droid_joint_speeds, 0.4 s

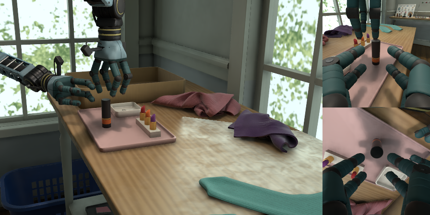R joints -33 132 17 108 -61 60 109, 449 -330 872, 0 0 -100, -15 99 0, 36, tips 19 -26 131, 19 26 131, -19 26 131, -19 -26 131. L joints 50 11 -88 86 -158 -4 -61, 413 -244 842, 19 -98 -7, -98 -19 0, 36, tips 19 26 131, 19 -26 131, -19 -26 131, -19 26 131. Torso joints 604. Camera -101 -1163 1126, 63 72 -29, 75 -66 2

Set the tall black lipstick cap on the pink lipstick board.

[-0.11, 0.02, -0.01, 0.00, -0.05, -0.12, 0.04, 0.68, 0.000, 0.000, 0.000, 0.000, 0.000, 0.000, 0.000, 0.000, 0.000, 0.000, 0.000, 0.000, 0.00, 0.00, 0.00, 0.00, 0.00, 0.00, 0.00, 0.68, 0.000, 0.000, 0.000, 0.000, 0.000, 0.000, 0.000, 0.000, 0.000, 0.000, 0.000, 0.000, 0.000]
